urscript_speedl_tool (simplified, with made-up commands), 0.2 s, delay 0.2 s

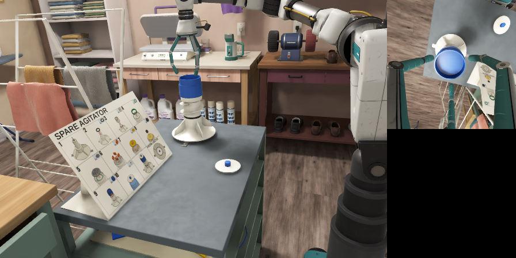R -34 289 1250, 0 100 0, -56 0 -83, 97, tips 0 -56 199, 47 27 200, -47 27 199. Base. Camera 586, -3 41 91, 100 7 0

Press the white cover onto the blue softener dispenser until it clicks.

speedl(in_tool([0.178, 0.130, 0.009, 0.00, 0.00, -0.37]), a=5)
rq_move(175)
set_thumb([0.000, 0.085, -0.008])
set_index([-0.112, -0.063, -0.015])
set_middle([0.111, -0.060, -0.015])
set_base([0.000, 0.000, 0.00])
